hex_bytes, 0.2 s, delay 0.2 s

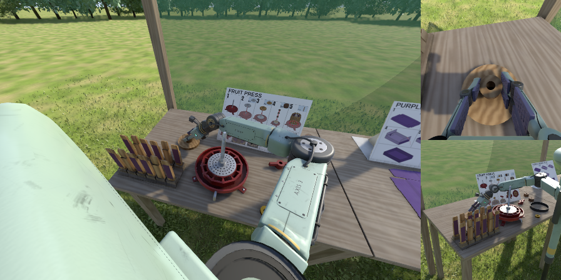R -124 546 591, -61 71 35, 49 0 87, 40. Base. Camera 1351, 0 69 72, 100 0 0

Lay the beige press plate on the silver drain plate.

8C27975E1800800800B3E800800800
